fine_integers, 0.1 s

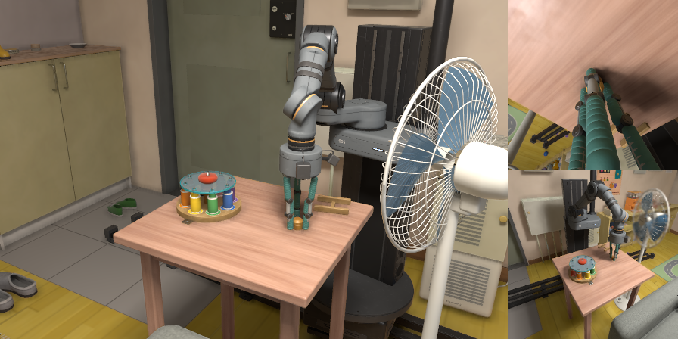R 586 104 16, 0 0 -100, 20 -98 0, 28. Base. Camera 1428 682 550, -71 -61 -36, -65 76 0
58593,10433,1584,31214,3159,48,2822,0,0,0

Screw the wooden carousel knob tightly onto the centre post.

58589,10433,1585,31214,3158,47,2042,1,9,0
